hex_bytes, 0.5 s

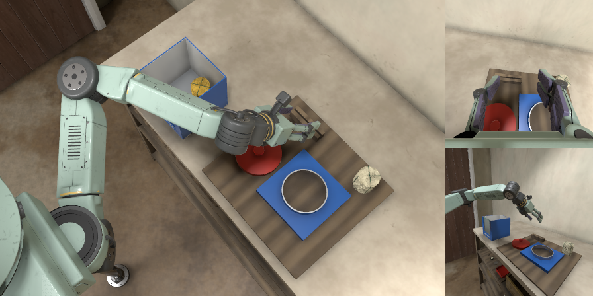R 158 978 459, 63 65 42, 66 -16 -74, 72. Base. Camera 1972, -3 93 37, 100 3 0

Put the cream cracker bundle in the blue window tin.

715CE4AEB8376347615C8800800800
